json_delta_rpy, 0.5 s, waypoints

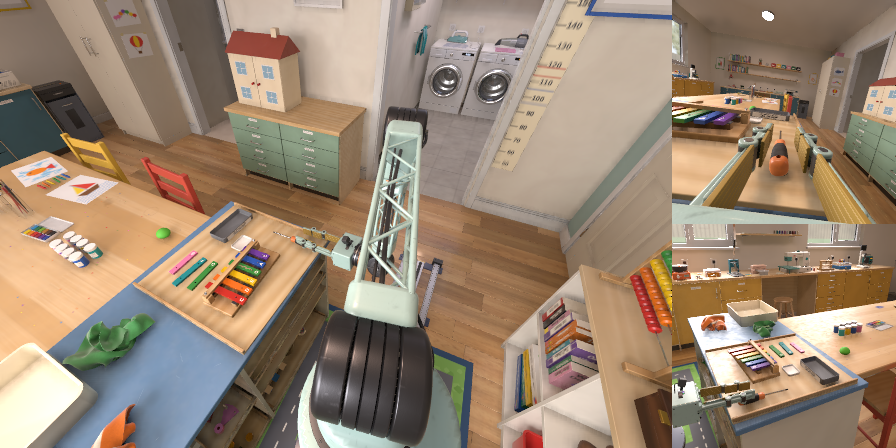R 480 -504 828, 100 -3 -7, -3 -100 0, 43. Camera 17 136 1648, 32 -65 -69, -90 -44 0

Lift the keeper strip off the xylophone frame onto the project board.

{"arm": {"position": {"x": 7.9, "y": 13.5, "z": 72.5}, "rotation": {"roll": -3.8, "pitch": 10.9, "yaw": 8.2}, "grip": 0.23}}
